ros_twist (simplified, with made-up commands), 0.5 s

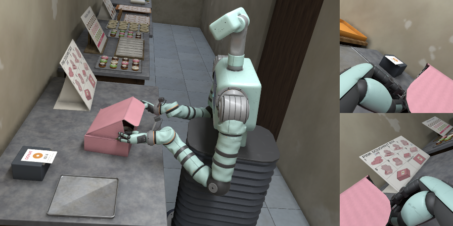R 468 -119 913, 83 52 -20, 53 -85 0, 6, tips 11 29 105, 19 48 106, 3 46 106. L 466 119 912, 84 -51 -21, -52 -86 0, 4, tips 12 -28 105, 18 -45 106, 3 -45 105. Base. Camera 255 1302 1676, 1 -88 -47, -99 -8 13

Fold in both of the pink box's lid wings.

right_twist: {linear: {x: 0.001, y: 0.000, z: 0.000}, angular: {x: 0.00, y: 0.00, z: 0.00}}
right_gripper: {position: 0.032}
right_thumb: {thumb_x: 0.002, thumb_y: -0.028, thumb_z: 0.000}
right_index: {index_x: 0.000, index_y: 0.036, index_z: -0.002}
right_middle: {middle_x: 0.000, middle_y: 0.028, middle_z: 0.000}
left_twist: {linear: {x: 0.000, y: 0.000, z: 0.000}, angular: {x: 0.00, y: 0.00, z: 0.00}}
left_gripper: {position: 0.032}
left_thumb: {thumb_x: 0.001, thumb_y: 0.030, thumb_z: 0.000}
left_index: {index_x: 0.000, index_y: -0.041, index_z: -0.005}
left_middle: {middle_x: 0.000, middle_y: -0.027, middle_z: 0.000}
cmd_vel: {linear: {x: 0.000, y: 0.000}, angular: {z: 0.000}}
